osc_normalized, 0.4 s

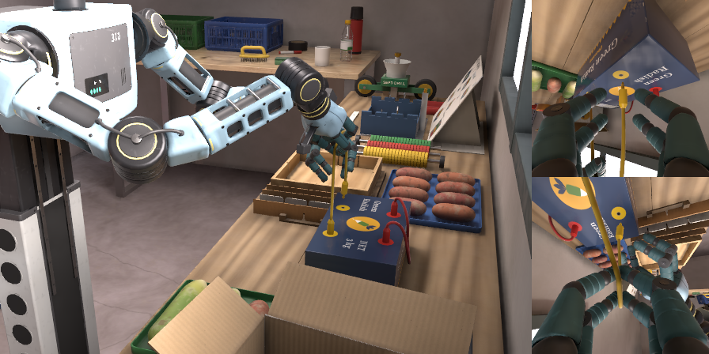R 579 132 266, 22 67 -71, -95 31 0, 0, tips 19 -5 129, 19 4 131, -19 5 130, -19 -4 130. L 565 187 183, 44 -55 -71, 78 62 0, 32, tips 18 24 131, 19 -24 131, -19 -24 131, -19 24 131. Base. Camera 801 -989 635, -30 88 -37, 95 32 0

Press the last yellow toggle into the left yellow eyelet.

[0.000, 0.000, 0.000, 0.000, 0.000, 0.000, 1.00, 0.000, 0.000, 0.000, 0.000, 0.000, 0.000, 0.000, 0.000, 0.000, 0.000, 0.000, 0.000, 0.048, -0.046, -0.006, 0.000, 0.000, 0.000, 0.53, 0.000, -0.025, -0.006, 0.000, 0.038, -0.009, 0.000, 0.032, -0.006, 0.000, -0.030, -0.006, 0.000, 0.000, 0.000]
